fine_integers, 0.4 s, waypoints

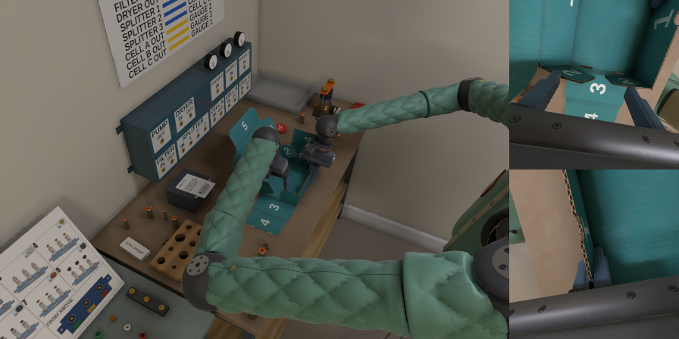R 648 -290 17, 1 35 -94, 99 15 7, 3. L 715 -127 89, -4 -19 -98, -99 -15 7, 93. Camera 232 676 1034, 41 -60 -69, -81 -58 1
64838,-28972,1694,-18700,-22017,-4118,265,71538,-12694,8939,22582,-19267,1427,9268

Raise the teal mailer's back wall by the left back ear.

64832,-28766,131,-18929,-21759,-3937,0,70217,-12899,8139,22449,-19174,1114,9218
